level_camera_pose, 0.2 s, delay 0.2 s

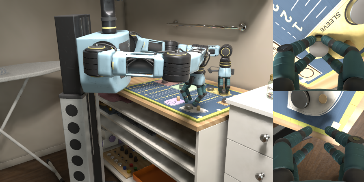R 239 420 1141, -9 99 7, 81 12 -58, 22, tips 19 -19 131, 19 19 131, -19 19 131, -19 -19 131. L 470 471 1422, 0 100 0, 18 1 98, 7, tips 19 12 130, 19 -11 130, -19 -13 130, -19 14 130. Base. Camera 506, -1 31 95, 100 4 0
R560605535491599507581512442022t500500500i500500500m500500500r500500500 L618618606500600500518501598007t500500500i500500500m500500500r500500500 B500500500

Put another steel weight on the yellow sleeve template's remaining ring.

Rr500499500 L617619605500600500518500598016t500506500i500493500m500494500r500506500
